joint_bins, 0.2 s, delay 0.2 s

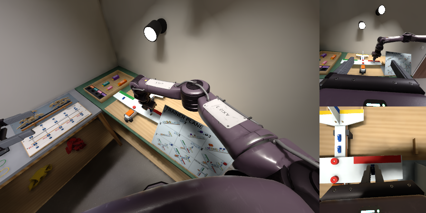R joints 81 0 -102 44 -76 -19 1, 632 -75 137, 25 -26 -93, -71 -70 0, 11. L joints -33 66 45 93 -60 60 -136, 449 400 402, 48 -88 -7, -87 -48 11, 110. Torso joints 828. Base. Head -14 49. Camera 132 -14 736, 64 -16 -76, -24 -97 0

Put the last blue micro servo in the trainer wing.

126 126 128 125 128 128 130 1 128 128 128 128 128 128 128 255 128 128 128 128 128 128
